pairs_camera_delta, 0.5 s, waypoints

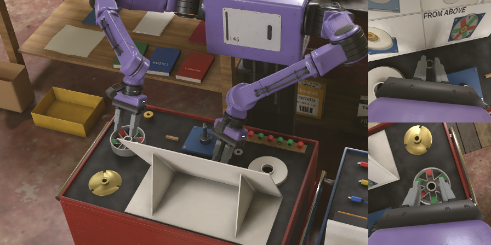R -185 23 1933, -17 94 31, -86 -29 41, 46. L 107 115 1842, -28 90 34, -72 -43 54, 20. Base. Camera 1403, -8 -72 -69

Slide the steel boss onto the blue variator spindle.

R: position x=+0 y=-1 z=+0 | L: position x=-24 y=-101 z=-23 rotation rx=+0.6 ry=+5.5 rz=+5.4 grip=-8 | base forward=+0 left=+0 turn_left=+0.0
